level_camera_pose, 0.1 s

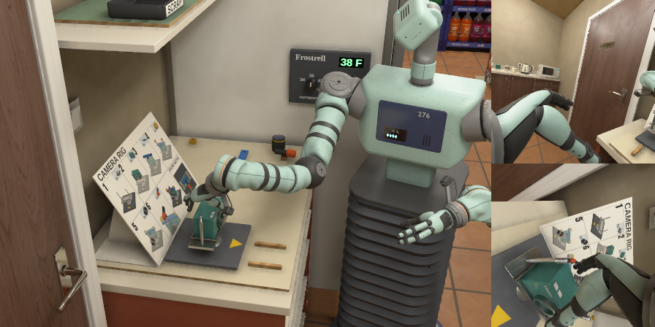R -109 807 1235, 16 87 46, -97 5 24, 81, tips 13 -13 102, 18 90 104, 3 89 105. L 368 769 1078, -87 45 19, 32 25 91, 81, tips 13 10 103, 18 -89 104, 3 -89 105. Base. Camera 952, 0 48 88, 100 1 0
R473702559516587546403505524081t500500500i500500500m500500500 L592692519413545519532525591081t500500500i500500500m500500500 B500500500

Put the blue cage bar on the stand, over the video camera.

R472694557516587546403505524081t500502501i500499500 L592692520413545519533525591081
